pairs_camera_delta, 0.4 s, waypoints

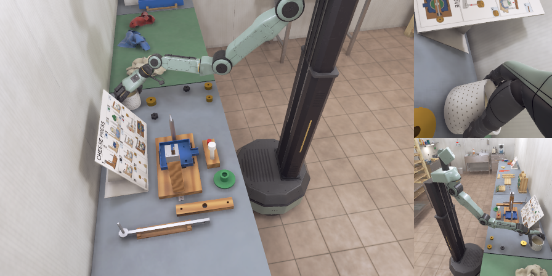R -432 -235 1611, -41 39 82, -69 45 -56, 110, tips 21 -9 149, 27 123 150, 5 116 150, -16 117 145. Base. Camera 1969, -3 -66 -75

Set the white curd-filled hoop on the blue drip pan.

position x=-1 y=-16 z=-18 rotation rx=+0.0 ry=-0.2 rz=+0.3 grip=-15 thumb thumb_x=-2 thumb_y=+25 thumb_z=+4 index index_x=+0 index_y=-13 index_z=+3 middle middle_x=+0 middle_y=-8 middle_z=+0 ring ring_x=+0 ring_y=+0 ring_z=+0 | base forward=+0 left=+0 turn_left=+0.0
